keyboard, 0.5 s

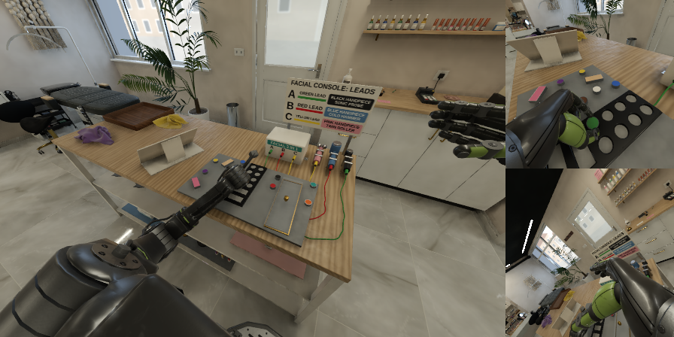R 286 110 220, -87 10 48, 47 -10 88, 96, tips 15 -12 123, 21 106 124, 4 106 125, -13 107 122, -28 104 102. L -55 531 547, 33 87 37, 75 0 -66, 12, tips 15 -28 124, 16 -65 125, 7 -45 62, -10 -43 56, -22 -42 51. Base. Camera 571, 0 65 76, 100 0 0

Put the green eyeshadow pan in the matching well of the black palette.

L> d1 f2 s1 z5 thumb -1 13 2 index -1 -13 2
